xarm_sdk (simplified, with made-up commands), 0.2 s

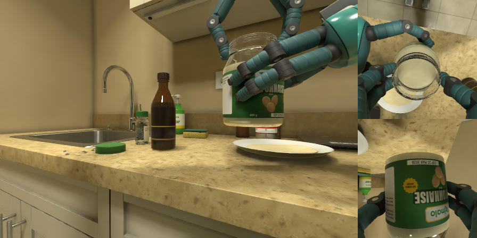R 456 62 128, 19 89 -40, -98 21 0, 75, tips 0 -47 145, 12 44 147, -12 45 146. L 458 67 192, 0 0 -100, -12 99 0, 56, tips 0 37 145, 12 -36 147, -12 -36 147. Camera 178 42 86, 88 47 -1, 47 -88 0
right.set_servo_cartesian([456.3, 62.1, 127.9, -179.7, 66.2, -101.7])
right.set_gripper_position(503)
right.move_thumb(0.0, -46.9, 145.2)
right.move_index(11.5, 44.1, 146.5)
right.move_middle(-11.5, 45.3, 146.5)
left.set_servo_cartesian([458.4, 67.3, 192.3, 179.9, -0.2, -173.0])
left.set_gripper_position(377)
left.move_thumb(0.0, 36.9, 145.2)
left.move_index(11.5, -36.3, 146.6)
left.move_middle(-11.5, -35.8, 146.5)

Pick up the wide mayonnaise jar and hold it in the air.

right.set_servo_cartesian([456.0, 61.9, 128.3, -179.7, 66.2, -101.7])
right.set_gripper_position(403)
right.move_thumb(0.0, -16.4, 139.8)
right.move_index(11.5, 17.4, 142.5)
right.move_middle(-11.5, 19.5, 142.5)
left.set_servo_cartesian([458.2, 67.8, 193.6, 179.8, -0.3, -172.9])
left.set_gripper_position(287)
left.move_thumb(0.0, 33.5, 144.7)
left.move_index(11.5, -33.3, 146.1)
left.move_middle(-11.5, -32.8, 146.0)
